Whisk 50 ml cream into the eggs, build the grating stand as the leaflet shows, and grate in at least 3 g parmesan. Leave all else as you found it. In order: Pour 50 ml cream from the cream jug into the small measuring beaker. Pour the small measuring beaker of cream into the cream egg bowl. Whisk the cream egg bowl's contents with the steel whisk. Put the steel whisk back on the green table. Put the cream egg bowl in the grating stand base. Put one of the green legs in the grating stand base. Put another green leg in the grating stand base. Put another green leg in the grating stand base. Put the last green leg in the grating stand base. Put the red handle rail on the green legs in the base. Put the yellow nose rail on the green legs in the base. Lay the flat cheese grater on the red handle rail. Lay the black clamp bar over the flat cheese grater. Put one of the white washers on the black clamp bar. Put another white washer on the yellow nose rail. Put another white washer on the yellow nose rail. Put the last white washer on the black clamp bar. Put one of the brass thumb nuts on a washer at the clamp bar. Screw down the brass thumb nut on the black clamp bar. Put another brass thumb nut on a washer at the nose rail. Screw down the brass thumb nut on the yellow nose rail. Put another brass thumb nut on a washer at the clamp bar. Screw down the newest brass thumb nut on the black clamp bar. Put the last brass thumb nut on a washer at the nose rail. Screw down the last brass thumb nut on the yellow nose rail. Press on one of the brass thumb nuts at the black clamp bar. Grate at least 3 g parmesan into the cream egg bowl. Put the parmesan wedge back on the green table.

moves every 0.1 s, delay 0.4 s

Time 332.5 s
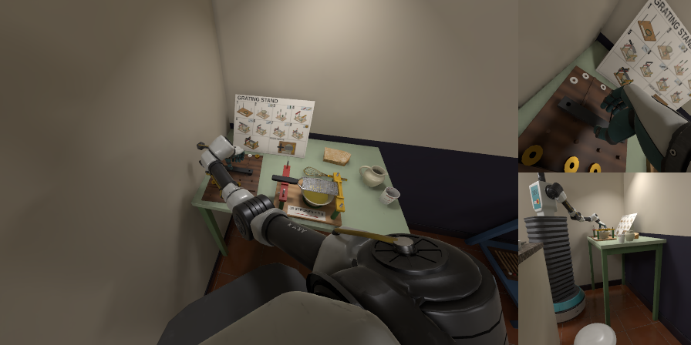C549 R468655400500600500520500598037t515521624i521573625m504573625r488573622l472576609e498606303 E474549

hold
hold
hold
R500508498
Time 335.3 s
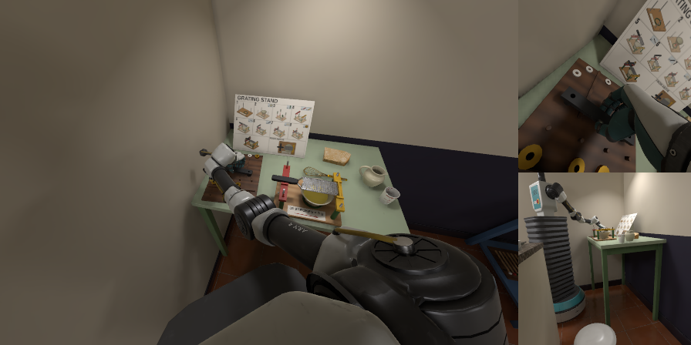C549 R469664399500600500520500598020t516529624i521564625m504564625r487563621l472562609e499606303 E474549

R500478499500499499500
R503467498500494499500
R509464496500487499500
R517465493500482499500
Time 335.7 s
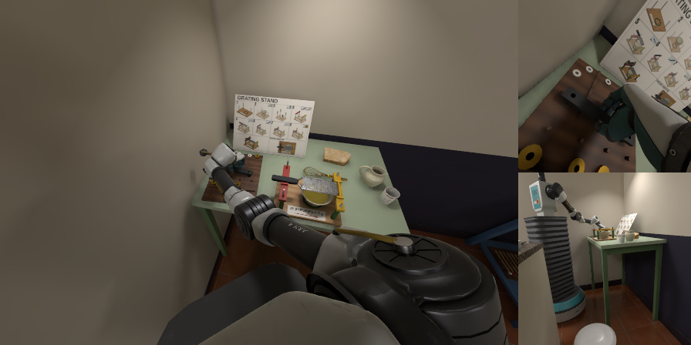C549 R469663399500600500520500598020t516529624i521564625m504564625r487563621l472561609e499606303 E474549

R523468492499480499500
R526473491499479499500
R528475490499479499500
R529477489499479498500
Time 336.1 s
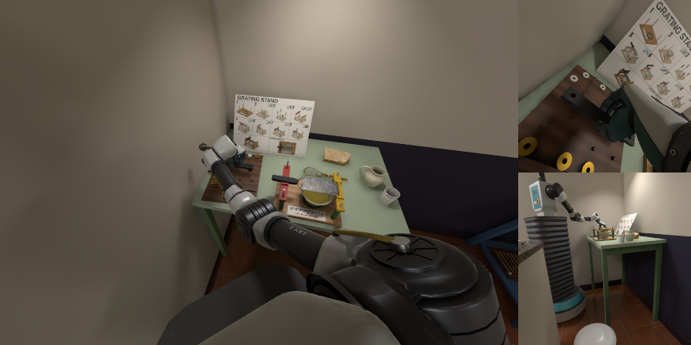C549 R471652399500600500510500599020t516529624i521564625m504564625r487563621l472561609e500608301 E474549

R530477488499479498500t500526490r501496499
R530477487499479498500
R531478486499479498500
R531478485499479499500
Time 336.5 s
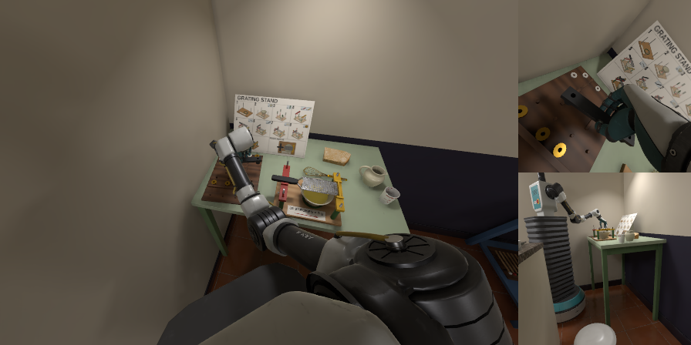C549 R481643396502600500484500599020t516529624i521564625m504564625r487563621l472561609e507615299 E474549

R532479484499479499500
R533479483499479499500
R534479482498479499500
R534479480498480500500
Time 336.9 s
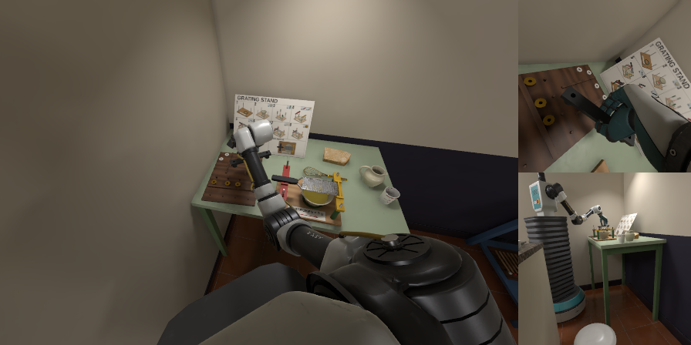C549 R494634391505600500455502589020t516529624i521564626m504564625r488563622l472561609e522619301 E474549

R535479479498480500500
R535479476498480501500
R535479474498479501500
R535480471499479502500
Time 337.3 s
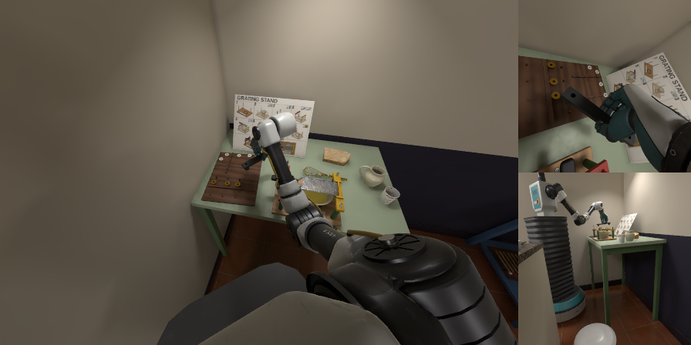C549 R506627384506600500432504573020t516529624i521564626m504564625r488563622l472561609e540619304 E474549

R533483469499479503500
R527491468499480504500
R521500470499480504500
R512512478499482504500t499526491r500495498
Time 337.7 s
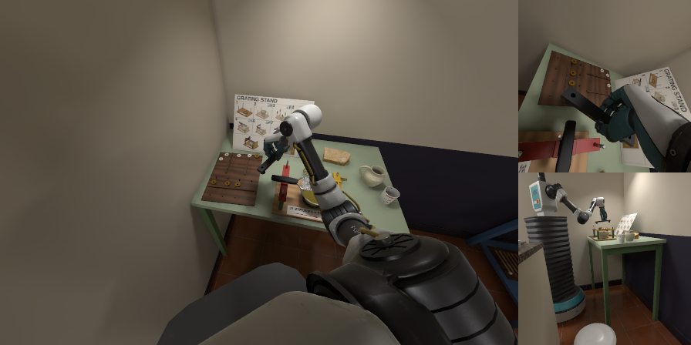C549 R517621377506600500417505555020t516529624i521564626m504564625r488563622l472561609e559616304 E474549

R506519487499485503500
R500516495499491502500
hold
hold
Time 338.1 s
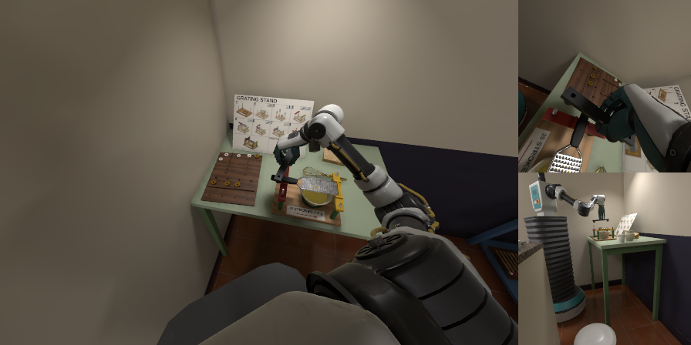C549 R527620365501600501404501528020t516529624i521564626m504564625r488563622l472561609e594596298 E474549

R500499500
hold
hold
R499498500500499500500
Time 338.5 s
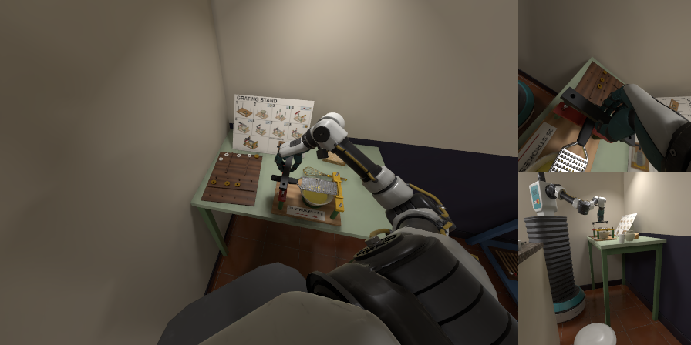C549 R528625363500600500402500520020t516528624i521564625m504563625r487562621l472561609e595597297 E474549

R499499500499497500500
R498501500499495501500
R498503500498495501500
R498504500499496501500
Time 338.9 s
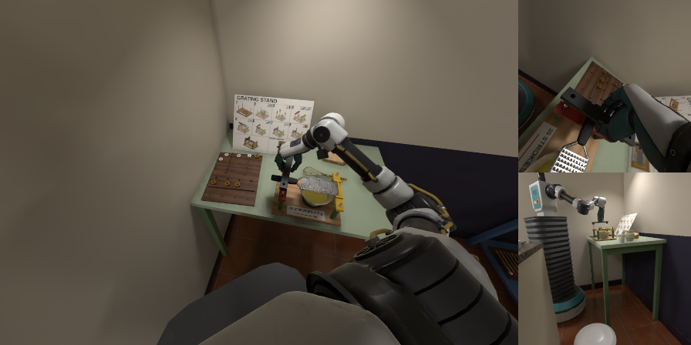C549 R528625363499600500402499520020t516528624i521564625m504563625r487562621l472561609e595597297 E474549

R499505500
R499505499
R499504499
hold
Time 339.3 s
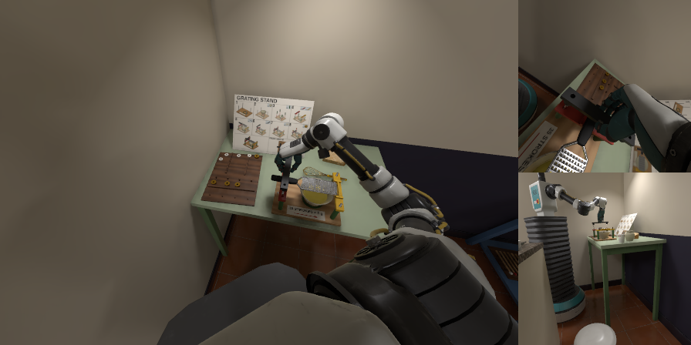C549 R528626363498600498401499515020t516528624i521564625m504563625r487562621l472561609e593598298 E474549

R500500499
hold
hold
hold
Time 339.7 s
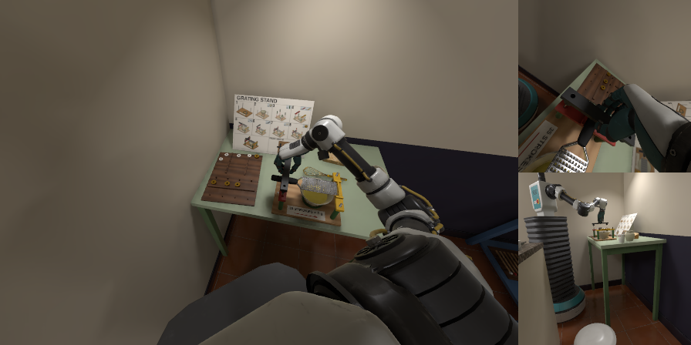C549 R528628363498600498401498513020t516528624i521564625m504563625r487562621l472561609e592600298 E474549

R499501499
R499503499
R499505499
R499505499
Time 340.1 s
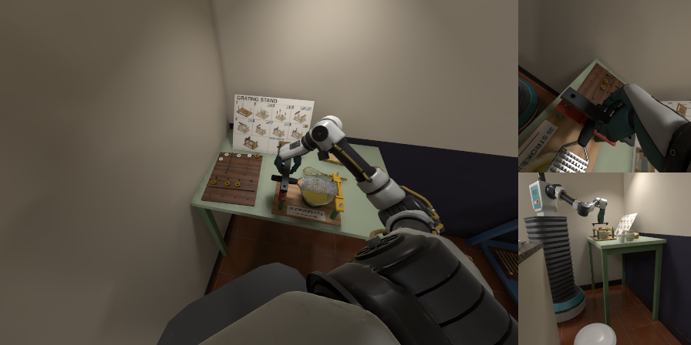C549 R528628364498600498401498513020t516528624i521564625m504564625r487562621l472561609e592600297 E474549

R499505499
R499505499
R499505499
R499505499
